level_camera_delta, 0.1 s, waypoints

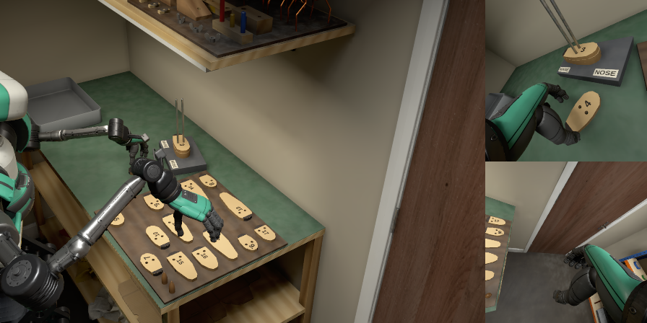R -82 899 1030, 1 100 0, 100 -1 5, 61, tips 15 9 124, 21 85 126, 4 85 125, -12 86 122, -28 88 109. L -357 1194 1769, 2 100 2, -30 3 -95, 72, tips 15 -3 124, 24 -90 125, 6 -91 126, -10 -40 66, -21 -39 59. Base. Camera 1248, 2 56 83, 100 -3 0

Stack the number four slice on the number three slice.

R500500500500499500499t500499500i500500500m500500500r500500500l500500500 L500508499500457501501t500500500i500500500m500500500r500500499l500500500 B500500500
